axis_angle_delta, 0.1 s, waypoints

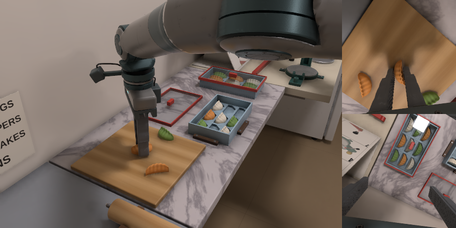R 611 -409 225, 0 0 -100, 0 100 0, 128. L 717 74 28, 0 0 -100, 46 -89 0, 20. Camera 533 654 473, 17 -85 -50, -98 -19 0

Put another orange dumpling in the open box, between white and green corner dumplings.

right position: 0.0 0.0 0.1; rotation: -0.70 -0.72 -0.05 0.1
left position: 0.0 0.0 2.0; rotation: -0.43 -0.76 0.49 0.2; gripper: 1.9
